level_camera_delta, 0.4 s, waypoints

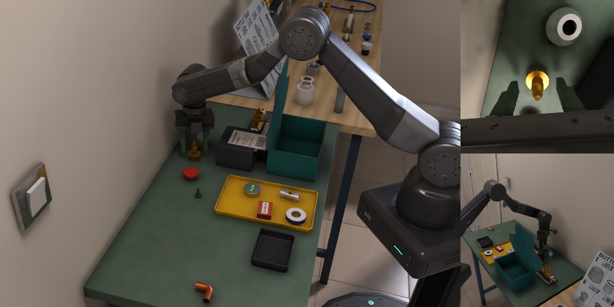R -71 845 1221, 0 100 0, 98 0 20, 56. Base. Camera 887, 3 58 82, 100 -4 0

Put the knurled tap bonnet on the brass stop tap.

R500525500500500500460 B500500500
